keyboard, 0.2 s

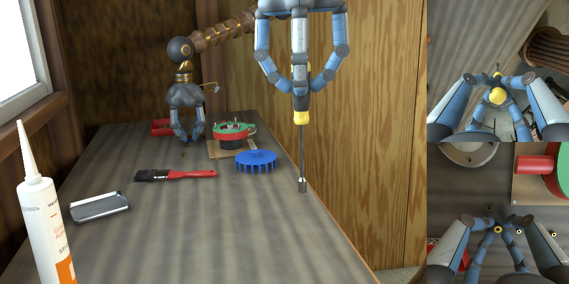R -116 413 1308, 0 100 -1, -65 -1 -76, 31, tips 0 -25 179, 25 0 179, 0 25 179, -25 0 179. L 130 133 653, 0 100 0, 21 0 98, 26, tips 0 23 177, 22 0 178, 1 -23 178, -21 0 178. Base. Camera 1383, -3 32 95, 100 9 0

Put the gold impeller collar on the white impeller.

R> x14 thumb 0 6 0 index -6 0 0 middle 0 -6 0 ring 7 0 0 L> x15
